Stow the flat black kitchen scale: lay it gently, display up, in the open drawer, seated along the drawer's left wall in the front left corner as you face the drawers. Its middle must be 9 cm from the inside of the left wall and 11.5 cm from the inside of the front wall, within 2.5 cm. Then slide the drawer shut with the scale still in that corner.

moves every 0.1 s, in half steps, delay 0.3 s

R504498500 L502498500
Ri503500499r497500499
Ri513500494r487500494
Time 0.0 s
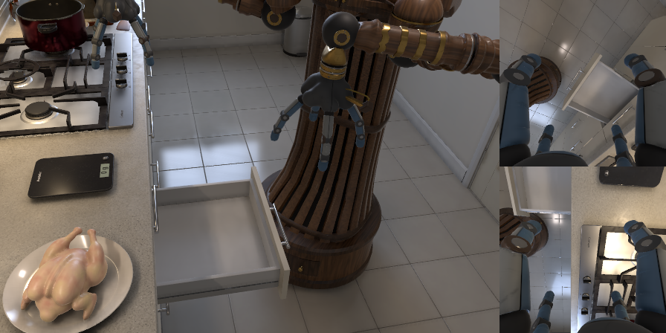C539 R405656582500600492415504552195t500390679i609500679m500609679r391500679e425619685 L546668490495600498498498400195t500610679i610500679m500390679r390500679e653612492

R502498502i523500489r477500489 L504500502
Ri526500486r474500486
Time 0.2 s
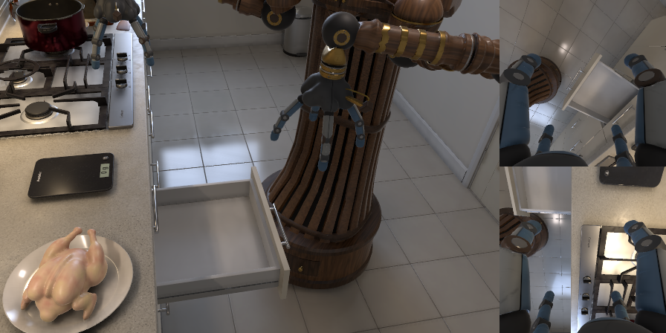C539 R405656582500600493415504552195t500390679i609500679m500609679r391500679e425619685 L546668490495600498498498400195t500610679i610500679m500390679r390500679e653612492

Ri521500486r479500486
Ri513500490r487500490
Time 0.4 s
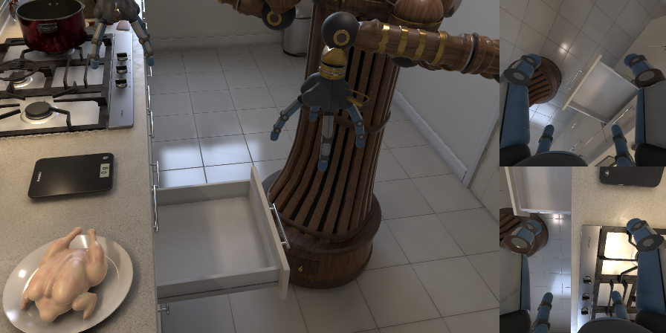C539 R405656582500600493415504552195t500390679i617500676m500609679r383500676e425619684 L546668490495600498498498400195t500610679i610500679m500390679r390500679e653612492

Ri505500496r495500496
Ri505500496r495500496
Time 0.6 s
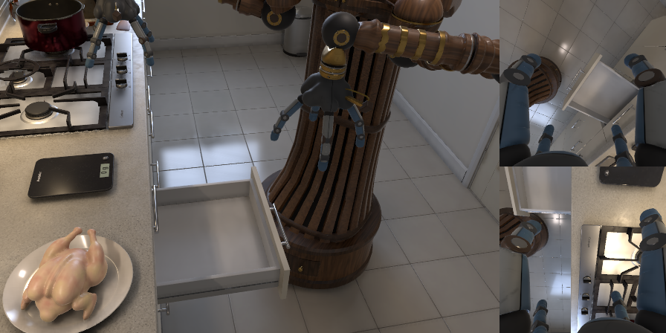C539 R405656582500600492415504552195t500390679i636500666m500609679r364500666e425619685 L546668491495600498498498400195t500610679i610500679m500390679r390500679e653612492

Ri504500497r496500497
R503500490500492502500 L509500485498500502500
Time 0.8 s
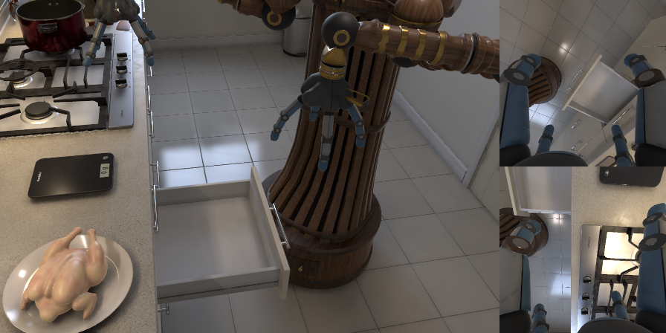C539 R405656582500600492415504552195t500390679i641500662m500609679r359500662e425619685 L546668491495600498498498400195t500610679i610500679m500390679r390500679e653612492

R500506474502478506500 L519504461494500502500
R499510462503468508500 L531510438488500503500
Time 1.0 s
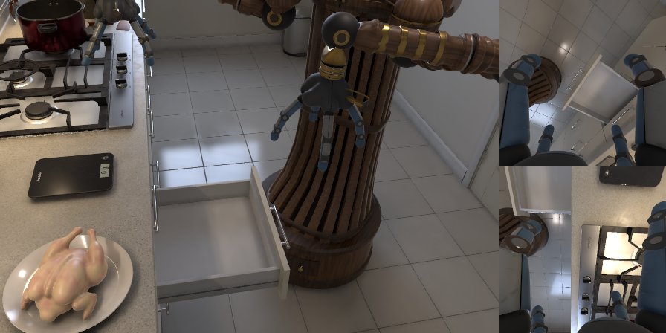C539 R405656582500600492415504552195t500390679i644500659m500609679r356500659e425619685 L546668490495600498498498400195t500610679i610500679m500390679r390500679e653612492

R499510460503466508500 L539514421486500505500
R499510460503466508500 L541514411484500505500
